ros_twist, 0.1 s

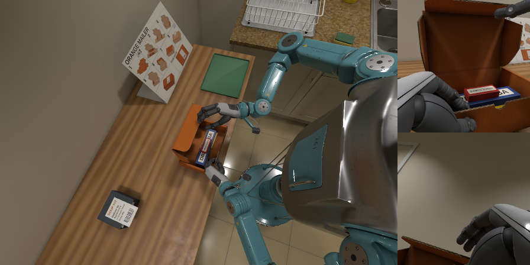R 494 -29 1130, 68 60 -42, 55 -3 84, 34, tips 15 23 124, 21 72 125, 4 71 125. L 418 56 954, 11 -70 -71, -99 0 -15, 0, tips 16 -43 123, 21 -55 125, 5 -54 124. Base. Camera 378 243 1762, 18 -34 -92, -94 -32 -7

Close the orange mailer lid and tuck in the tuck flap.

right_twist: {linear: {x: -0.026, y: -0.096, z: 0.046}, angular: {x: 0.34, y: 1.25, z: 0.14}}
right_gripper: {position: 0.042}
right_thumb: {thumb_x: 0.001, thumb_y: -0.047, thumb_z: -0.003}
right_index: {index_x: 0.000, index_y: 0.059, index_z: 0.000}
right_middle: {middle_x: 0.000, middle_y: 0.044, middle_z: 0.001}
left_twist: {linear: {x: 0.000, y: 0.000, z: 0.000}, angular: {x: 0.00, y: 0.00, z: 0.00}}
left_gripper: {position: 0.000}
left_thumb: {thumb_x: 0.000, thumb_y: 0.000, thumb_z: 0.000}
left_index: {index_x: 0.000, index_y: 0.000, index_z: 0.000}
left_middle: {middle_x: 0.000, middle_y: 0.000, middle_z: 0.000}
cmd_vel: {linear: {x: 0.000, y: 0.000}, angular: {z: 0.00}}
